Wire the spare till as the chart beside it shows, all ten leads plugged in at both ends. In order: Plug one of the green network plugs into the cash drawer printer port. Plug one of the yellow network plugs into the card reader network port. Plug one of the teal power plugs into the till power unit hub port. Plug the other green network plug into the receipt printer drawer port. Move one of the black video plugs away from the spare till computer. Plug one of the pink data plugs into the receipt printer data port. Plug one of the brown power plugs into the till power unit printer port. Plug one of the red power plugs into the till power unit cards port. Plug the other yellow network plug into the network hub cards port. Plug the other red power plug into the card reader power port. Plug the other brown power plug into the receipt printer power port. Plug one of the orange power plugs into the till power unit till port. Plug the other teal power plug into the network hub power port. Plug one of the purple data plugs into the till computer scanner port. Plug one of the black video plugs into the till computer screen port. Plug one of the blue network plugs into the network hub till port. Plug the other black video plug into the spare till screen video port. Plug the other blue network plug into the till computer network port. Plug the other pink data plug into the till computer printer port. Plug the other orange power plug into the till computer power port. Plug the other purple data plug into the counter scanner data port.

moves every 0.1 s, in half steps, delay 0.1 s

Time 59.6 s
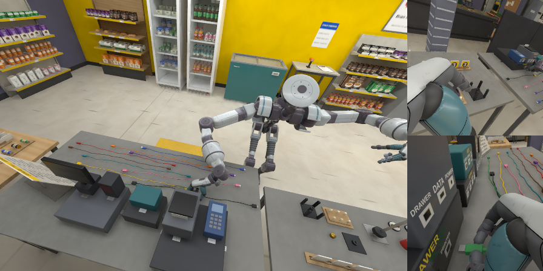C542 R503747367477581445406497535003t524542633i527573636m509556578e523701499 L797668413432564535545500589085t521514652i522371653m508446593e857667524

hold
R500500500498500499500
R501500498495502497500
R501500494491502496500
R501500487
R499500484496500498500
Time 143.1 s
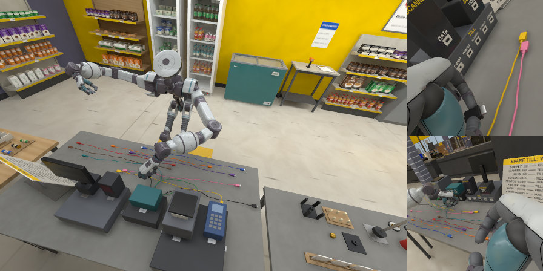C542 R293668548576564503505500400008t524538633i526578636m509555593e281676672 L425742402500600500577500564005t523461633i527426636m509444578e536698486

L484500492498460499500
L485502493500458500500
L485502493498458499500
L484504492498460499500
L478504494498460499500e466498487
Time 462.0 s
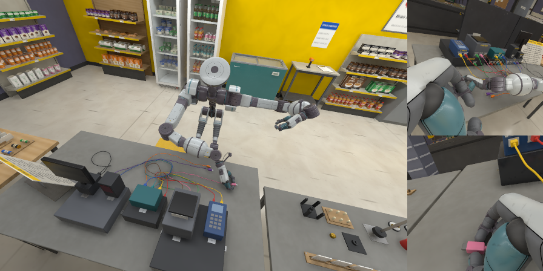C542 R575754398569570480472500404007t525538633i527577635m509554593e444714489 L647667472432564535546500589009t524463633i526420635m509446593e708687575

Rt499502500i500495500
Rt499499500i500499500
Rt501508496i502491495m500500498
Rt502518492i504482490m500499496
Rt503525488i505477486
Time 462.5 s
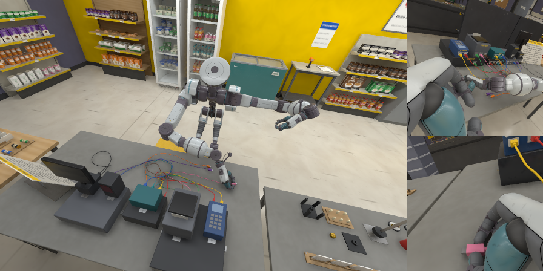C542 R575754398569570480472500404003t525539633i527572635m509554591e444714489 L647667472432564535546500589009t524463633i526420635m509446593e708687575

Rt502523489i504479488m500500496
R500490500t501519491i503482490m500500496
R500472500m500500496e499478493
R498450499500502500500t501517492i503483491m500500496e493466492
R494436499t501513494i502487493m500500496e491460491
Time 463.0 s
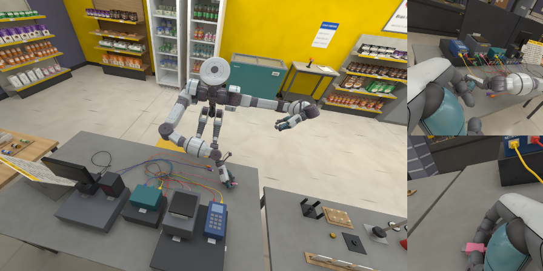C542 R575752398569570480472500404002t525541633i528572636m509554586e444713488 L647667472432564535546500589009t524463633i526420635m509446593e708687575

R480424500500504500500t501511495i501488494m500500496e481458493
R463414503500508500500m500500496e470452497
R448408503500510500500m500501497e459450503
R440402506500512500500t501514493i502486492e455448508
R432404504502514501500t501516492i503484491m500502499e454446510
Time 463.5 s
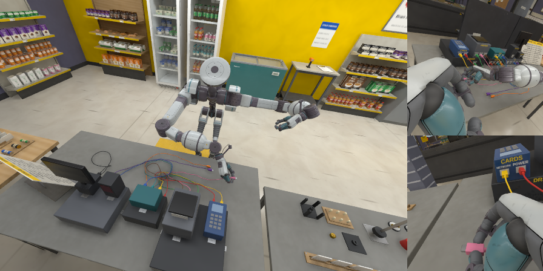C542 R567730398568569475466500406002t525540633i527572636m509554579e435700488 L647667472432564535546500589009t524463633i526420635m509446593e708687575

R427406506502516501500t502519490i504482489e452446513
R420416507502516501500t502521489i504480487e448450518
R410426509500518500500t502523488i504478486e443458524
R401440510500520500500t503524487i505477485e440464530
R395452513499520502500t502524487e437472537
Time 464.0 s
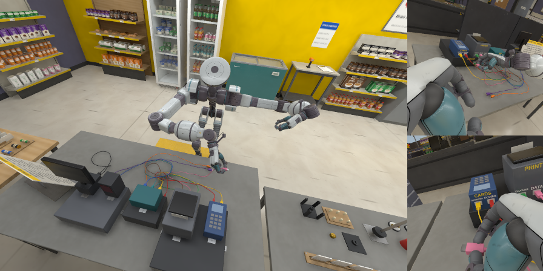C542 R549710400564569467454500411003t525541633i528572636m509556578e425690492 L647667472432564535545500589009t524463633i526420635m509446593e708687575

R390464515501522503500e434480542
R385478515502522501500e434486547
R383486515502522501500e435490550
R383492515500522500500e436492552
R385492515500524500500e437494555
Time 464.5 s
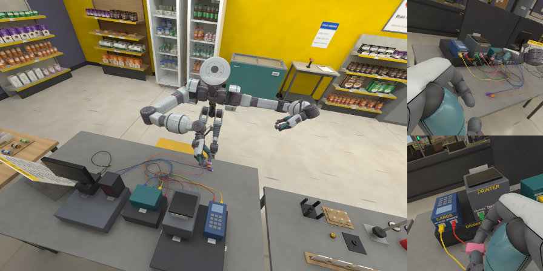C542 R518701404556569454437500422003t525541633i527572636m509556578e405685506 L647667472432564535545500589009t524463633i526420635m509446593e708687575

R382492516502524501500e444494554
R382490516502524501500e445492556
R385492515502522501500e447492557
R386494514499524502500e453492555
R388498514501524503500e458494553
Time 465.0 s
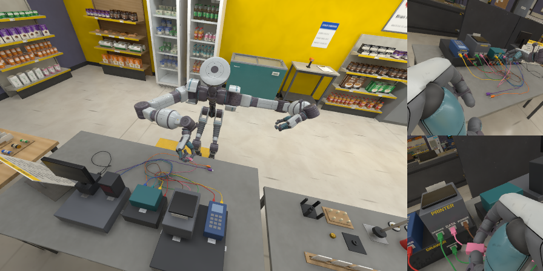C542 R491699407547569445424500435003t525541633i527572636m509556578e393684518 L647667472432564535545500589009t524463633i526420635m509446593e708687575

R389504513502524501500t502522488i505478486e460498554
R392510510502524501500t502524487i505477485e463500551
R395518509502524501500t502522488i505478486e470502546
R397522508504524502500t501519491i504481489e474502543
R400528507504526502500t501518491i504482489e478504538
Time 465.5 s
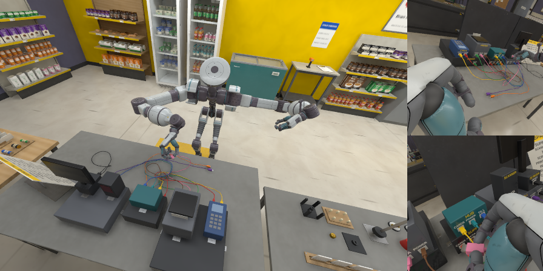C542 R463701410534570437412500452003t525541633i527572636m509556578e383683531 L647667472432564535545500589009t524463633i526420635m509446593e708687575

R403532504504526502500t501514493i503485492m500500499e484504530
R411538503504524502500t501512494i503487493
R411542501505524503500
R416546501505524503500
R417546499504524502500m500500501e492508516
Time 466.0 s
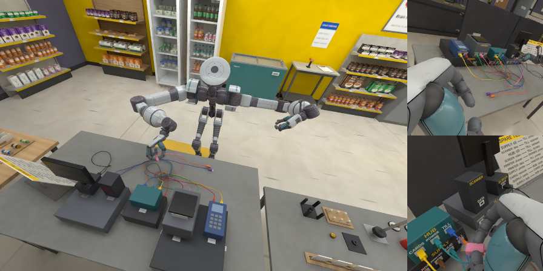C542 R438709412520572434404501472003t525541633i528572636m509556577e379686540 L647667472432564535545500589009t524463633i526420635m509446593e708687575

R419546500504524502500t501515493i502485491e493506515
R419544500505522503500t500511495i501488494e494506513
R421546499505522503500t501514493i501486492e498514508
R421546499504522502500t500511495i499488494e499512506
R432540500504520502500t501512494i501487493e501512503
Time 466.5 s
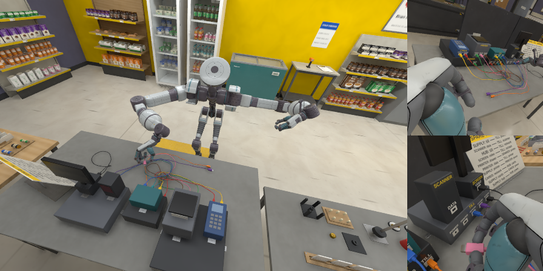C542 R416721412506575434400501492003t524541633i529572636m509556578e377688544 L647667472432564535546500589009t524463633i526420635m509446593e708687575

R445532501504516502500e498506504
R467520500502510501500
Rt501511495i502488494
R498500499
hold
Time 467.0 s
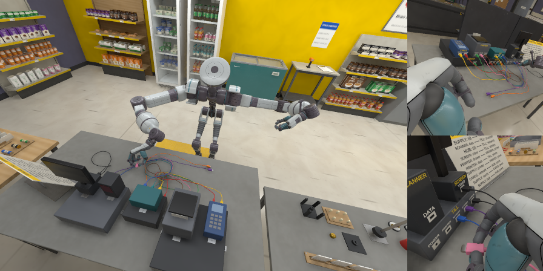C542 R404728412498576436400500503003t524540633i528572636m509556578e377690545 L647667472432564535546500589009t524463633i526420635m509446593e708687575

hold
R487512490502506501500
R474524479504512502500
R467532472504516502500
R465534471504516502500t501513494i502487493
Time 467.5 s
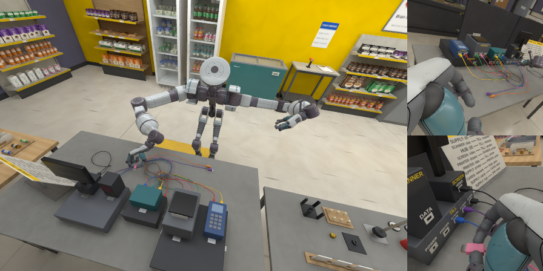C542 R400732409494578437400500510003t524540633i528572636m509556578e379692541 L647667472432564535546500589009t524463633i526420635m509446593e708687575

R463534470504516502500
R461534469504516502500t501511495i502488494
R461532469502516501500t501514493i502486492e522510466
R463534470502516501500t501516492i502484490e523506464
R463532470504516502500t501519491i502482489
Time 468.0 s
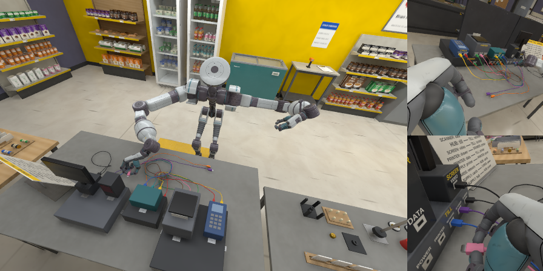C542 R390740402486579441402499522003t524541633i528572636m509556578e383695534 L647667472432564535546500589009t524463633i526420635m509446593e708687575

R466532469504516502500t502521489i503480487
R467530467504514502500t503523488i505478486
R471528467502512501500t503524487i504477485
R479520468
R487510472499504502500
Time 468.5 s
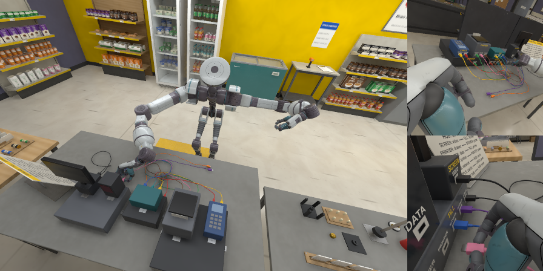C542 R382747394479581445406498534003t524541633i527572636m509556578e390697525 L647667472432564535546500589009t524463633i526420635m509446593e708686575

R494504484
Rt503522488i505478486
R502500501t502519491i504481489m500500499
Rt501515493i503485491m500501498
Rt501511495i503488494
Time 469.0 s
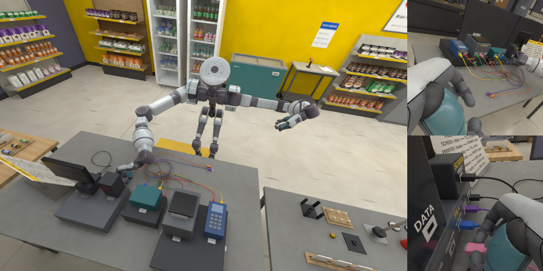C542 R381748391478581445406497534003t524541633i527572636m509556577e393698521 L647667472432564535546500589009t524463633i526420635m509446593e708687575

R499500497501500498500
R498500495503500495500m500499501e502492496
R498500490503500493500e504490491
R496500485
R497500483
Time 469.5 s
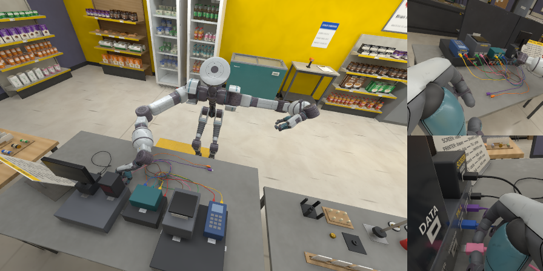C542 R380749390480582446406500534003t524541633i529572636m509556577e393697520 L647667472432564535546500589009t524463633i526420635m509446593e708687575

R496498485
R497498488
R499500488
R498500490t501513494i500487493m500500501
Rt502515493i501485491
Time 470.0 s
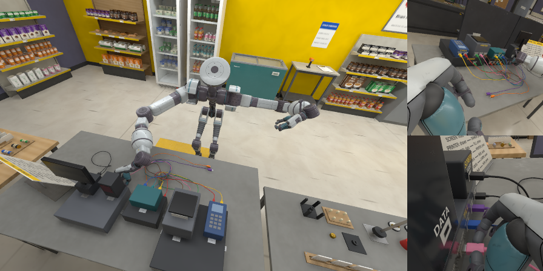C542 R379748387481582447406500535003t524541633i529572636m509556578e396697518 L647667472432564535546500589009t524463633i526420635m509446593e708687575

Rt503517492i503483490
R499502497t503520490i504481488
Rt504522489i505479487
Rt504524487i505477485
R501500494
R500500491
R499500488
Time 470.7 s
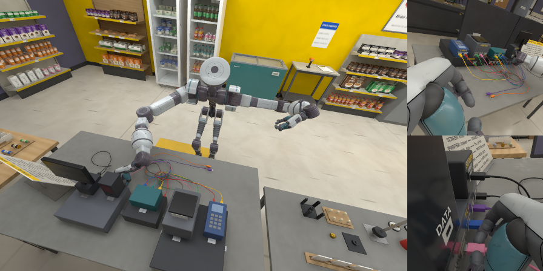C542 R380748386481582446406500534003t523541633i527572636m509556578e396697517 L647667472432564535546500589009t524463633i526420635m509446593e708687575

R500500487
R498500486
R499502484
R498502481
R499502482
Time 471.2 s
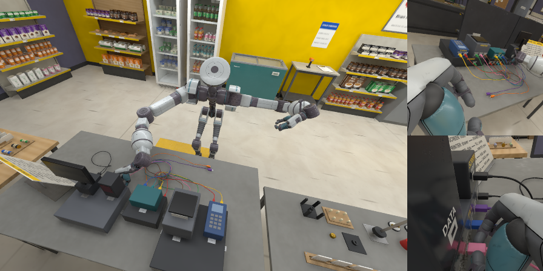C542 R379748385480582446406500535002t522541632i527572636m509556578e397698516 L647667473432564535546500589009t524463633i526420635m509446593e708687575

R499502484
R498502481
hold
hold
R498502490
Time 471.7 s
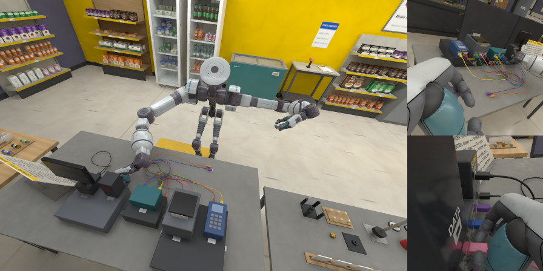C542 R379748384480582446406500535002t520542632i527572636m509556578e398698515 L647667473432564535546500589009t524463633i526420635m509446593e708687575

R498502495
R498500499
R499500502
R501500503
hold
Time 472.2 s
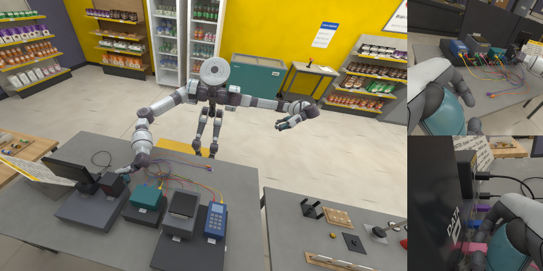C542 R379748384480582446406500535002t521542632i527572636m509556578e397698516 L647667472432564535545500589009t524463633i526420635m509446593e708687575

Rt505521489i504478485
Rt504517492i503481489m500500499
Rt504514494i503485491m500501497
Rt503512495i501486492m500501498
Rt502511496i500487493m501500500
R501498498t500504498i499496498m500499501
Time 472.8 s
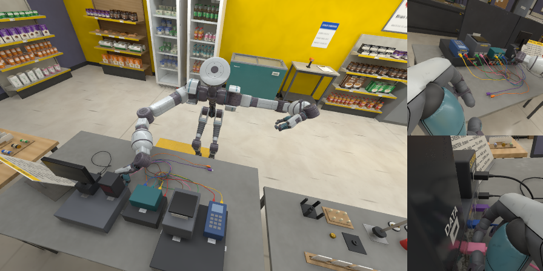C542 R379748384481582447406500535003t523541632i529572636m509557576e397698516 L647667472432564535546500589009t524463633i526420635m509446593e708687575

R503500497t500499500i501500500m500499501
Ri500501500
Rt500499500
Rt500499500i500500499
R501498498t500497500i500502500
R502486501t501494500i499507499m500499505e497486501
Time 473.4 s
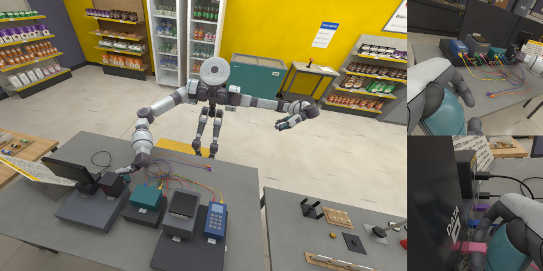C542 R380748384481582446406500535005t522539633i529575637m509556577e398698516 L647667472432564535546500589009t524463633i526420635m509446593e708687575

R503472508t501496500i498507498m500498509
R507456523t501499501i497504499m500499511
R509454544i498500500m500500509
R514452570t501501500m499501506e452480553
R521460593501498498500e443484571
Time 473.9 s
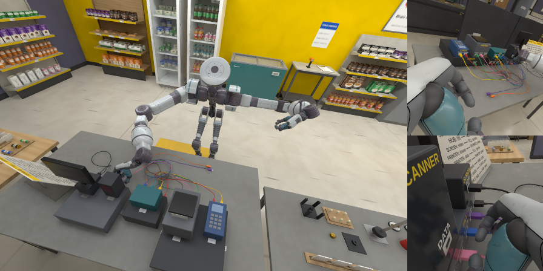C542 R382739390480582446406500534011t523536633i526581636m509554590e394694519 L647667472432564535546500589009t524463633i526420635m509446593e708686575

R540470600501490498500m500500502e442488579
R562476590499482497500e450490576
R585490568497472497500e459494565
R601496549497464497500e473500549
R610504538497458497500e479504541
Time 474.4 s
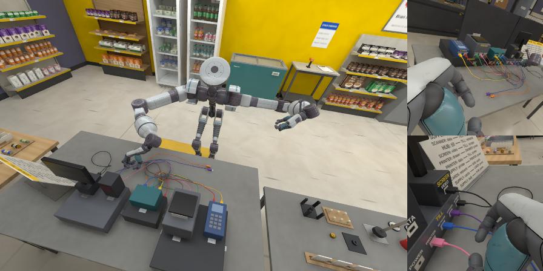C542 R397733411489581442402502520010t524536633i526580636m509554593e381691537 L647667472432564535546500589009t524463633i526420635m509446593e708687575

R611502536497458497500e481500537
R609502535495458496500e486504531
R610500533495458496500e487502527
R610502533495458496500e489502524
R610502533495458496500e491502520
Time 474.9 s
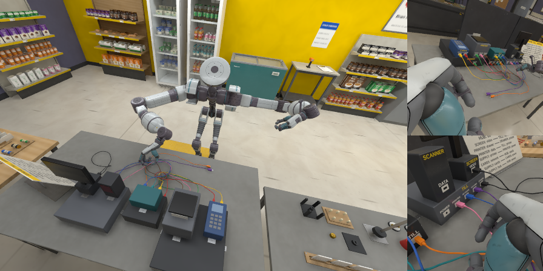C542 R426733419512579439401503485010t524536633i526580636m509554593e377692545 L647667472432564535546500589009t524463633i526420635m509446593e708687575

R612502534495456496500e494504517
R612500534495456496500e496506514
R610502533495458496500e499506506
R611502531495458496500e498508504
R611502531495456496500e503508499
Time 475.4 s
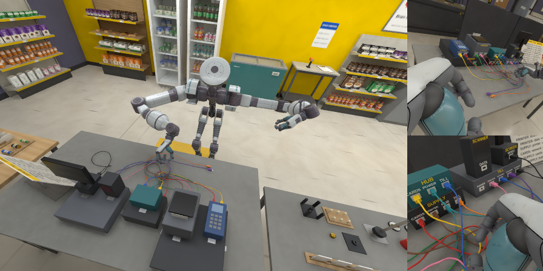C542 R455733427534576444413504451010t524536633i526580636m509554593e376693548 L647667472432564535546500589009t524463633i526420635m509446593e708687575

R613502532495456496500e505508494
R611500531495458496500e504508491
R611500531495458496500e509510484
R614502530495458496500e509510480
R614502530494458495500e514510475
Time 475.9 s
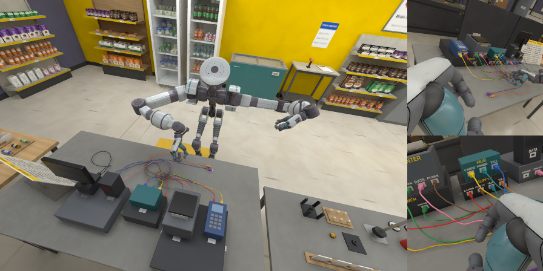C542 R483733435554573458436503423010t524536633i526580636m509554593e378695545 L647667472432564535546500589009t524463633i526420635m509446593e708686575

R614502530494458495500e519512469
R609508526495460496500e523518464
R599524519497466497500e526524462
R584540510497474497500e530532463
R558546503e526534472
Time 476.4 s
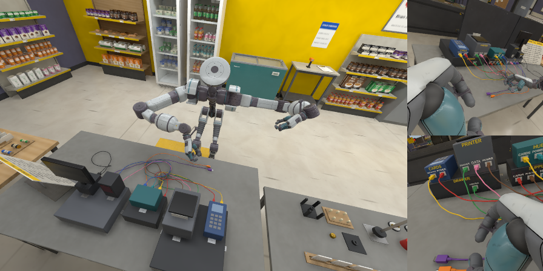C542 R511736442566570474463500407010t524536633i526580636m509554593e383699536 L647667472432564535546500589009t524463633i526420635m509446593e708687575

R535542496499494497500
R515524496
R505510498
hold
hold
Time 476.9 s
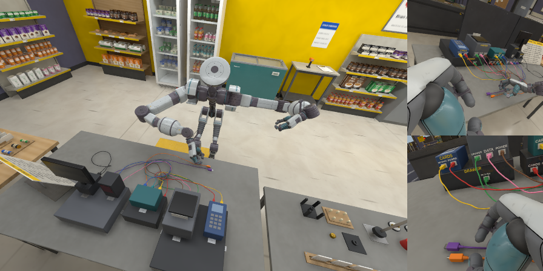C542 R517743441568569477467500405010t524536633i526580636m509554593e387705532 L647667472432564535546500589009t524463633i526420635m509446593e708686575

hold
R515508496i500499499
R531518490t500502500i500497499m500500499
R545526483500502500500t500500501i500499500m500500501
R548528482t500501500i500498500m499500500e539526458
R541528483i500501500m500500501
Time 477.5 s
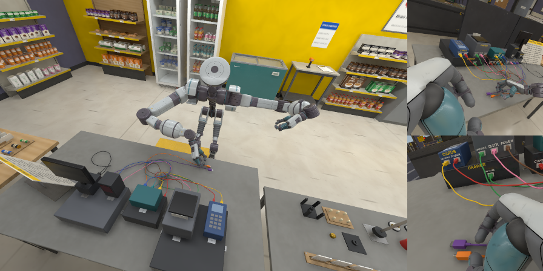C542 R524747439568569476467500406009t524537633i526578635m509554593e391709528 L647667472432564535546500589009t524463633i526420635m509446593e708686575

R532524488
R520520496
R511514505
R505510509
R502508510
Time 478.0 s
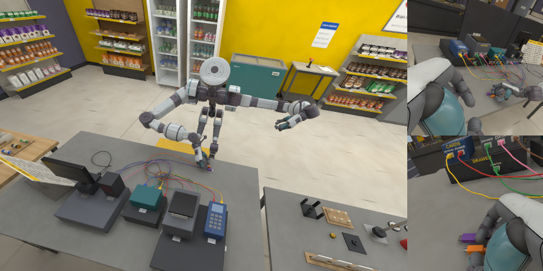C542 R530752437568569476467500406008t524538633i526579635m509554593e397714523 L647667472432564535546500589009t524463633i526420635m509446593e708687575

R502510510
R501512507
R501510503
hold
hold
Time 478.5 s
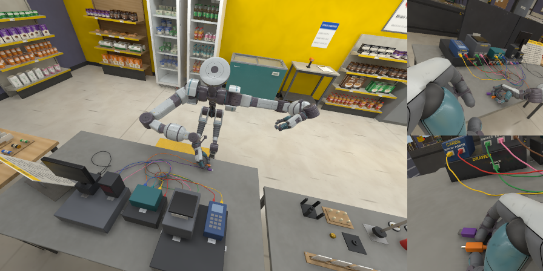C542 R530753439568569476467500406009t524538633i526579635m509554593e397716524 L647667472432564535546500589009t524463633i526420635m509446593e708687575

Rt500503500i500497500
Rt500504500i500496500
Ri500496500
Rt500503500i500501500
hold
Rt500502500
